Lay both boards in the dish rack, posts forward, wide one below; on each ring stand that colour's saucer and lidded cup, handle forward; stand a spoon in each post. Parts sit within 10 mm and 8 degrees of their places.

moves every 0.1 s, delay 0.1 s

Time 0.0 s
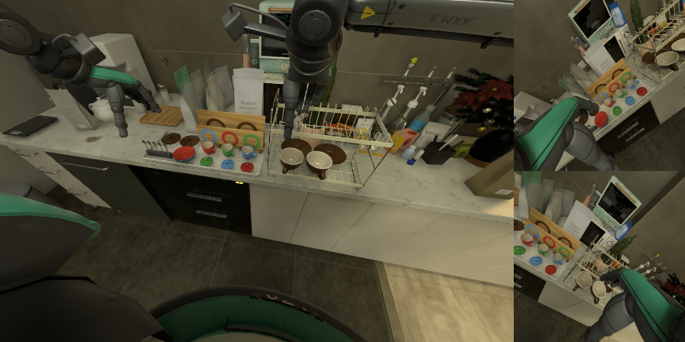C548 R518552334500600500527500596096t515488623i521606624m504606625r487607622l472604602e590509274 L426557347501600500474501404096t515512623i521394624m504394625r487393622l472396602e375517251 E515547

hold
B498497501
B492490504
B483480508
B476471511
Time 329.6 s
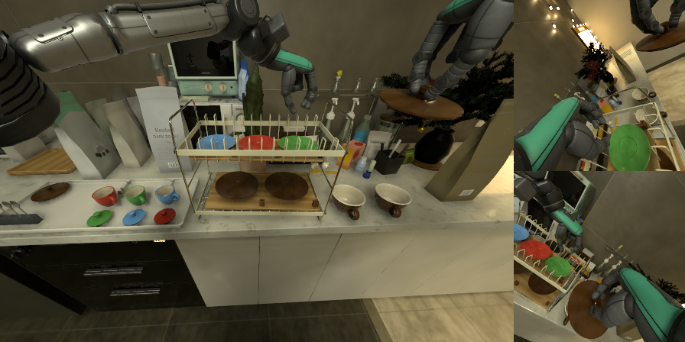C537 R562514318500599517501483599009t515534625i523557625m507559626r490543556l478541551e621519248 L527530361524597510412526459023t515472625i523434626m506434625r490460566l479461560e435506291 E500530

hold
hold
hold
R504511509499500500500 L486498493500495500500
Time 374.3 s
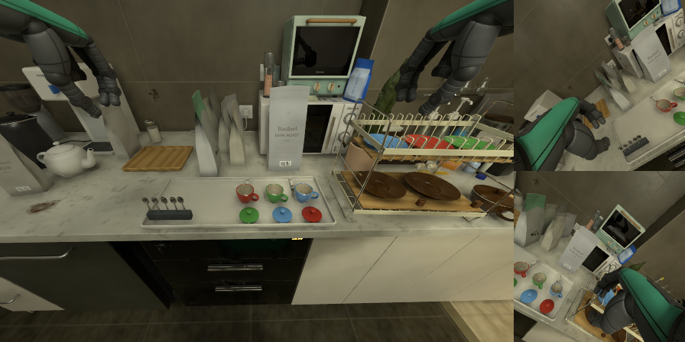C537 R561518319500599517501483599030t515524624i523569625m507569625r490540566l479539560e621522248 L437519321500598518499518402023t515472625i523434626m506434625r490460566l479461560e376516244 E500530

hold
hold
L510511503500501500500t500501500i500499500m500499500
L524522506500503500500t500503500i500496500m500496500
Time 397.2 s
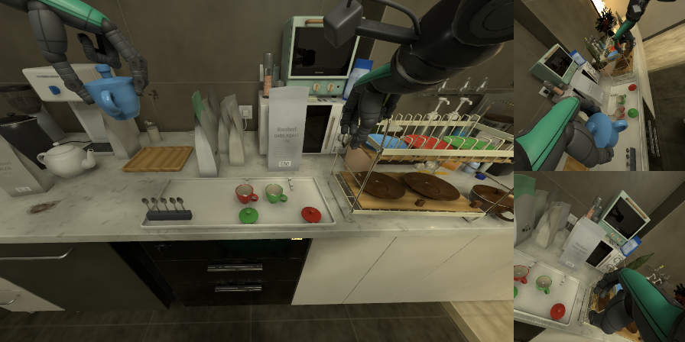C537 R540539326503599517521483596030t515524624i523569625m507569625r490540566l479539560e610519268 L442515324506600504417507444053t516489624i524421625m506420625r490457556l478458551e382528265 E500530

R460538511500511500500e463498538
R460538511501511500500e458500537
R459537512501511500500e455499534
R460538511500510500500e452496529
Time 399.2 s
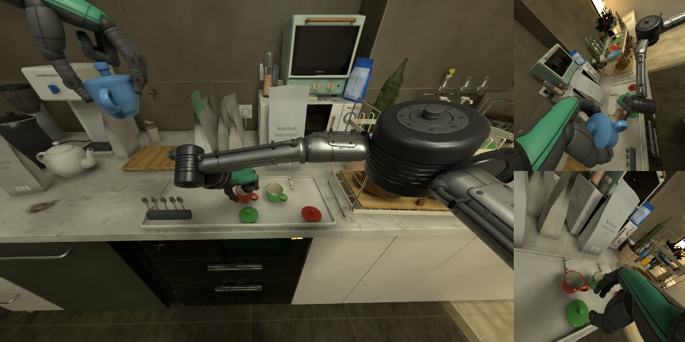C537 R489590341511598514565483574030t515524624i523569625m507569625r490540566l479539560e548528297 L442514324506600504417508444053t515489624i524421625m506420625r490457556l478458551e382528265 E500530

R508542506500512500500e491533500
R505536503e494534500
R502527501e499529499
R500514500500500500500e500518499
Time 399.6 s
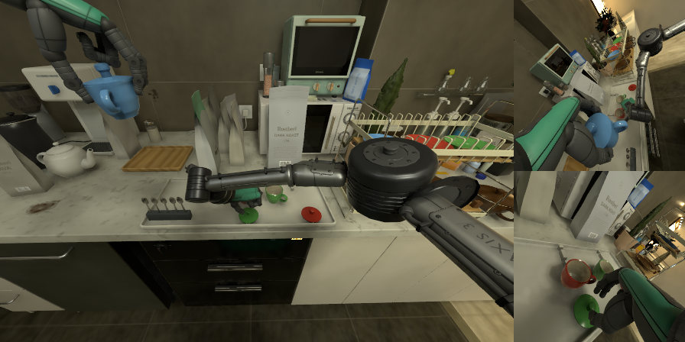C537 R492607343513599511575483564030t515524624i523569625m507569625r490540566l479539560e545541297 L442514324506600504417508444053t515489624i524421625m506420625r490457556l478458551e382528265 E500530

hold
R501501500
hold
hold
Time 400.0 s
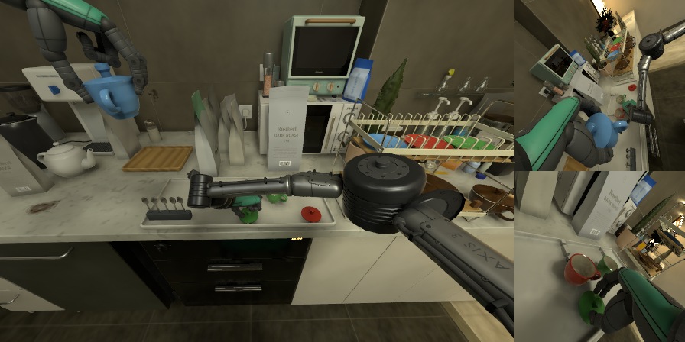C537 R492610343513599511575483564030t515524624i523569625m507569625r490540566l479539560e545546297 L442514324506600504417508444053t515489624i524421625m506420625r490457556l478458551e382528265 E500530

Rt500504500i500496500m500495500
hold
Ri500496500m500495500
Rt500503500i500496500m500495500
Rt500503500i500496500m500495500
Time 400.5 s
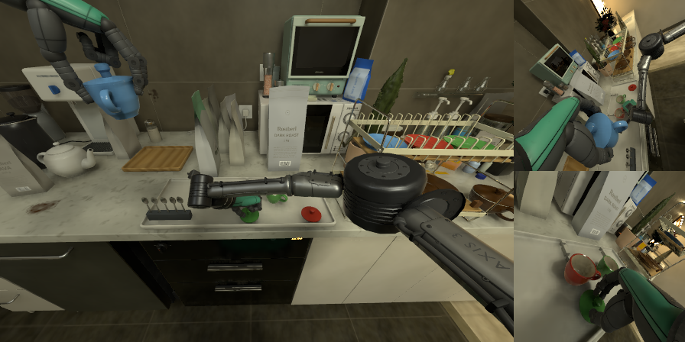C537 R492610343513599511575483564023t515527624i523565625m507564625r490540566l479539560e545546297 L442514324506600504417508444053t515489624i524421625m506420625r490457556l478458551e382528265 E500530

Rt500504500i500496500m499500500 Lt502477497
Rt500504500i500496500
Rt500504500i500496500m500501499
Rt500504500i500499500
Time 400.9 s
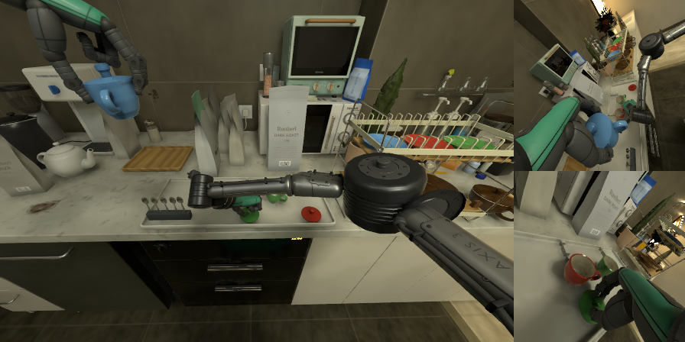C537 R492610343513599511575483564017t515530624i524560625m506563626r490540566l479539560e545546297 L442514324506600504417508444053t515489624i524421625m506420625r490457556l478458551e382528265 E500530

Rt500505500i500501500
Rt500505500
Rt500505500
Rt500505500
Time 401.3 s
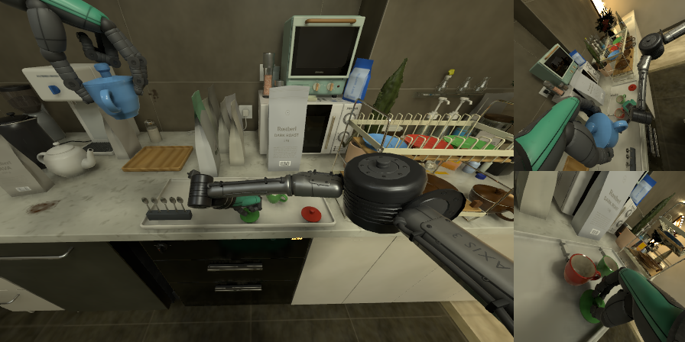C537 R492610343513599511575483564013t515534625i524561626m507564625r490540566l479539560e545546297 L442514324506600504417508444053t515489624i524421625m506420625r490457556l478458551e382528265 E500530

Rt500503499i500498499m500498499
Rt501509497i499494498m500495498r500500498l500500498
Rt501515494i498491497m499491497r500500497
Rt502517493i498491497m499490496r500500497l501500497
Rt501516494r500500497
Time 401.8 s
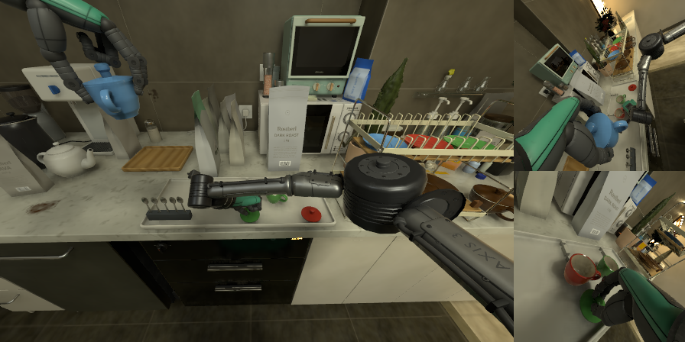C537 R492611343513599511575483564009t516538624i523559625m506564625r490540563l479539557e545546297 L442514324506600504417508444053t515489624i524421625m506420625r490457556l478458551e382528265 E500530

Rr500500497l501501498
Rr500500497l501500498
Rr500500497l500500498
hold
Rr500501497l500500498
R500497499
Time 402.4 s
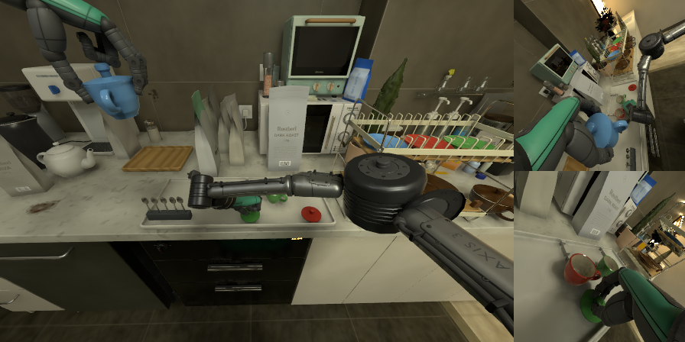C537 R492611343513599511575483564009t516538624i523559625m506564625r490540559l479540554e545546297 L442514324506600504417508444053t515489624i524421625m506420625r490457556l478458551e382528265 E500530

R500484499
R501469500r499501499l500501499
R504457503501496500500
R508456506501492500500e518473502
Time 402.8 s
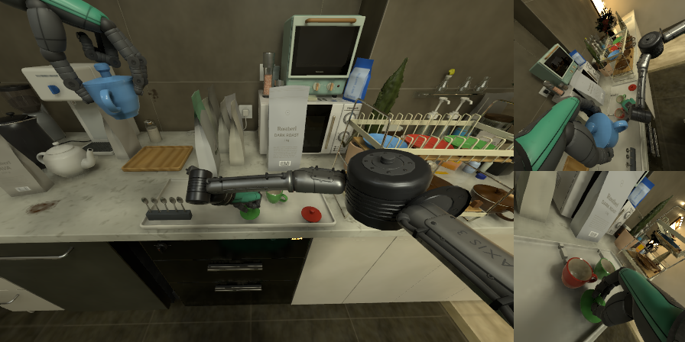C537 R492605343513599511575483564009t515538624i523559625m506563625r490541557l479540552e546543297 L442514324506600504417507444053t515489624i524421625m506420625r490457556l478458551e382528265 E500530

R514465511500486499500t500515494r500501499l500501499
R518477515500482500500
R520485518500480500500
R520487518500479500500
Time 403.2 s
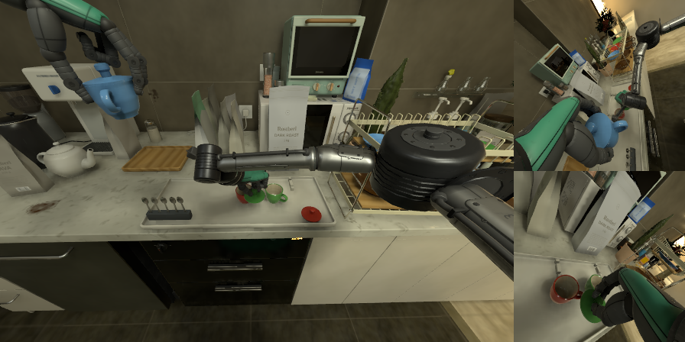C537 R497591347511598513563482576009t515537624i523558625m506563625r490542556l478541551e556534297 L442514324506600504417508444053t515489624i524421625m506420625r490457556l478458551e382528265 E500530

R520488517500479500500
R520488517500479500500e539490491
R520488517500479500500e536492490
R520488517500479500500e536494488
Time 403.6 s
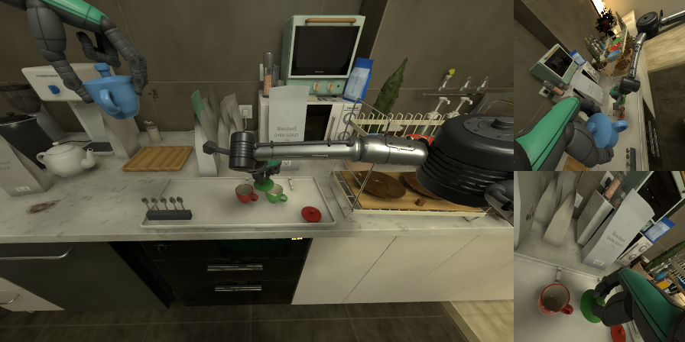C537 R504586355507598516538483591009t515537624i523558625m506563625r490542556l478541551e571530295 L442514324506600504417508444053t515489624i524421625m506420625r490457556l478458551e382528265 E500530

R520489517500479500500e534496487
R520488518500479501500
R520488517500480501500
R519489516500481500500
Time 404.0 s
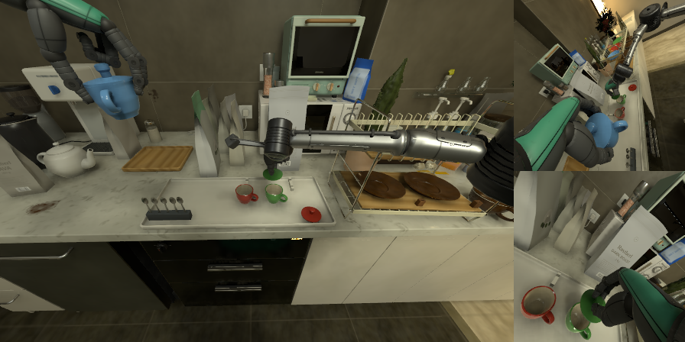C537 R512582362502598517510483598009t515537624i523558625m506563625r490542556l478541551e585528290 L442514324506600504417508444053t515489624i524421625m506420625r490457556l478458551e382528265 E500530

R515491513500485500500
R510494509500489500500
hold
hold
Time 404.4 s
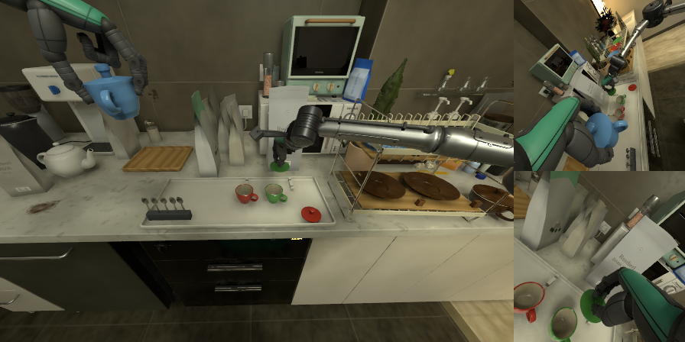C537 R518578367499599517489483598009t515537624i523558625m506563625r490542556l478541551e592529286 L442514324506600504417508444053t515489624i524421625m506420625r490457556l478458551e382528265 E500530

R500499499
hold
hold
R495514493499500501500
R490529487498499502500e499508502
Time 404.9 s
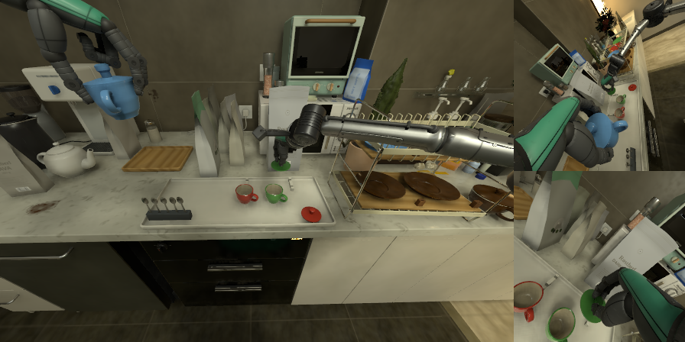C537 R519578368498599517488483598009t515537624i523558625m506563625r490542556l478541551e593529286 L442514324506600504417508444053t515489624i524421625m506420625r490457556l478458551e382528265 E500530

R488540483496499502500
R489538485
R493532490498500500500
R497523496499500500500
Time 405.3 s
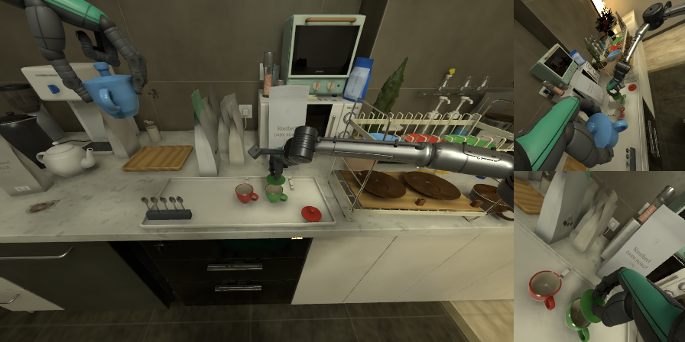C537 R514591362496599513487486598009t515537624i523558625m506563625r490542556l478541551e592533286 L442514324506600504417507444053t515489624i524421625m506420625r490457556l478458551e382527265 E500530

R500511499
R500504500
hold
hold
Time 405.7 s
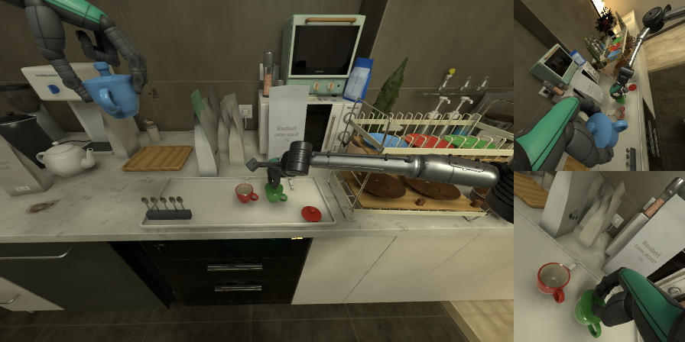C537 R513597361496599512487487598009t515537624i523558625m506563625r490542556l478541551e591536287 L442514324506600504417508444053t515489624i524421625m506420625r490457556l478458551e382527265 E500530

hold
R500500499
R500501499
R500503500
R500503500
R500503500
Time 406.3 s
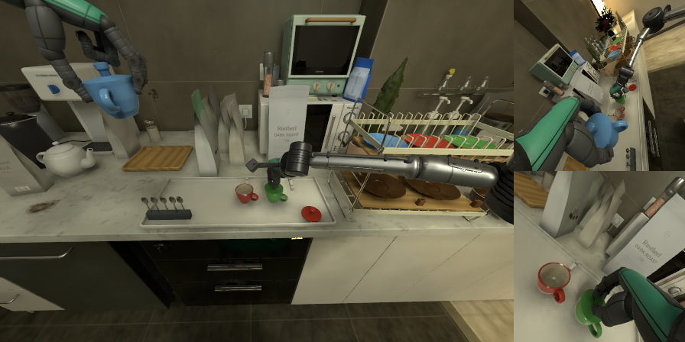C537 R513598361496599512487487598009t515537624i523558625m506563625r490542556l478541551e591536287 L442514324506600504417507444053t515489624i524421625m506420625r490457556l478458551e382528265 E500530

R501503499
R500499500
R500499500
hold
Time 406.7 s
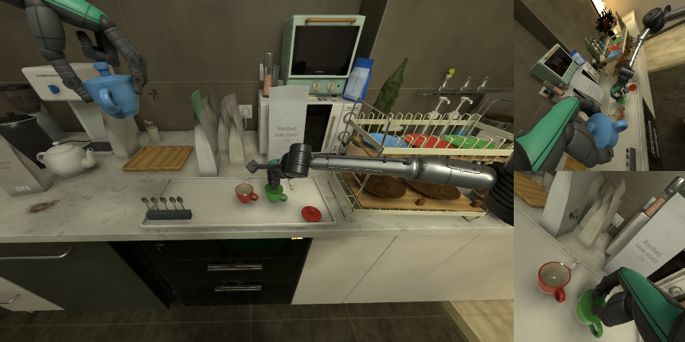C537 R513599361496599513487487598008t515537624i523558625m506563625r490542556l478541551e591537287 L442514324506600504417508444053t515489624i524421625m506420625r490457556l478458551e382528265 E500530

hold
hold
hold
Rt500514495i499494498r500501500
